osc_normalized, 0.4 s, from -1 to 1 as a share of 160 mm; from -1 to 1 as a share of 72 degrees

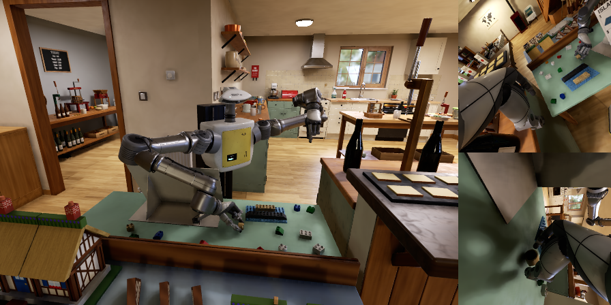R 471 -268 21, 54 45 -71, -64 77 0, 31, tips 13 18 134, 17 83 136, 7 47 79, -11 44 70. L 461 199 340, 0 0 -100, -71 71 0, 34, tips 13 -16 134, 16 -85 135, 7 -47 80, -11 -44 71. Base. Camera 1141 -847 637, -75 58 -30, 61 79 0

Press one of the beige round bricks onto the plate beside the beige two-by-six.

[0.002, 0.004, 0.000, -0.095, 0.111, 0.000, 0.41, 0.000, 0.000, 0.000, 0.000, 0.000, 0.000, 0.000, 0.000, 0.006, 0.000, 0.000, 0.000, -0.002, -0.002, 0.001, 0.000, 0.000, 0.000, 0.34, 0.000, 0.000, 0.000, 0.000, 0.000, 0.000, 0.000, 0.000, 0.000, 0.000, 0.000, 0.000, 0.000, 0.000, 0.000]
